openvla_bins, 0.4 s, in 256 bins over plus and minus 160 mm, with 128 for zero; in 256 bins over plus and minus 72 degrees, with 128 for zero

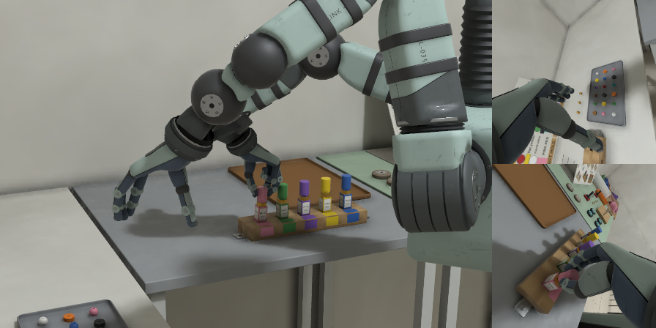R 32 57 1724, -1 96 30, 88 -13 45, 13, tips 13 27 104, 20 50 104, 5 54 105, -8 37 46. L -119 70 1126, 0 96 29, 92 11 -36, 81, tips 13 10 103, 18 -89 104, 3 -89 105, -11 -90 102. Base. Camera 1444, 0 -96 -29

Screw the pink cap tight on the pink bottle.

128 128 127 127 203 151 0 128 129 128 128 128 128 128 128 128 128 128 128 128 128 128 128 128 128 255 128 128 128 128 128 128 128 128 128 128 128 128 128 128 128
